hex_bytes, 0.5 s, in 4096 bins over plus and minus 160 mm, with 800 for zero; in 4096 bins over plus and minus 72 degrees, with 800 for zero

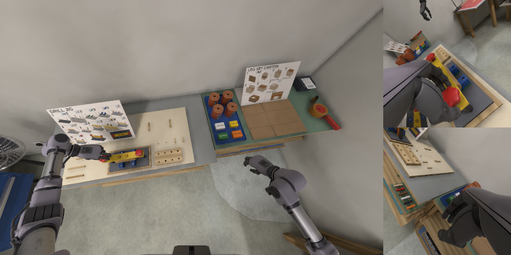R 320 740 90, 0 100 0, -57 0 82, 22, tips 15 29 124, 22 66 126, 5 65 125, -11 40 66, -27 38 60. L -531 778 148, 0 100 0, -100 1 -5, 45, tips 19 -17 125, 23 -77 126, 5 -75 125, -12 -41 59, -27 -39 53. Base. Head 0 66. Camera 928, 0 91 41, 100 0 0

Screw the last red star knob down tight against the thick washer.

800800800800800800C6E8008008008008008008008008008008008008008008007E77F480180080080086C7F17E58007F581F80080080080080580A8357FA80382E800800800800800
